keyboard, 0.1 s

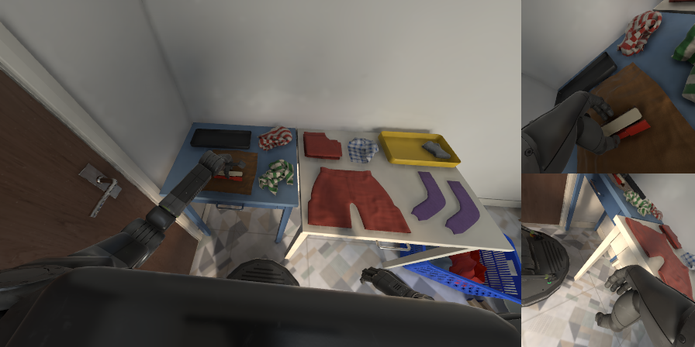R 388 729 15, 4 100 -7, -50 8 86, 50, tips 15 14 124, 21 79 125, 4 79 125, -13 79 122, -27 82 110. L -153 671 483, 0 100 0, -3 0 -100, 37, tips 15 -21 125, 24 -73 126, 7 -72 126, -10 -40 66, -21 -39 60. Base. Head 5 55. Camera 1477, 0 82 58, 100 0 0

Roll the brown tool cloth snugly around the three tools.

-
